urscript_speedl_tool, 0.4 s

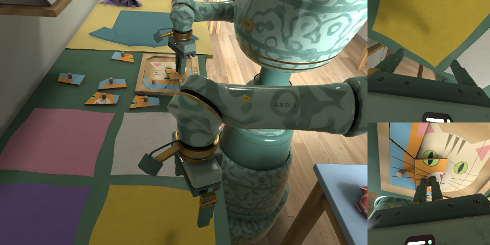R 14 508 895, 0 100 0, -52 0 85, 12. L 37 443 313, 1 100 0, -35 0 94, 110. Base. Camera 1307, 3 65 76, 100 -5 0

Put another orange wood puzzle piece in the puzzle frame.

speedl(in_tool([-0.003, 0.001, 0.004, 0.00, 0.00, 0.00]), a=5) # right
rq_move(238) # right
speedl(in_tool([0.000, 0.000, 0.000, 0.00, 0.00, 0.00]), a=5) # left
rq_move(0) # left
set_base([0.000, 0.000, 0.000])
